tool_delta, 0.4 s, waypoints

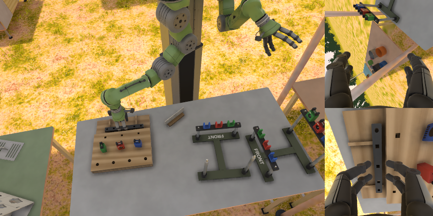R -316 1063 654, 2 100 0, 6 0 -100, 32, tips 18 -24 146, 18 24 146, -18 24 146, -18 -24 146. L 507 725 826, 64 63 -45, -35 75 56, 126, tips 18 74 147, 18 -74 147, -18 -74 147, -18 74 147. Base. Camera 1139, -7 81 58, 100 9 0

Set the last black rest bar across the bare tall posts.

R491496507500498500501t500500500i500500500m500500500r500500500 L500500500500500500500 B500500500
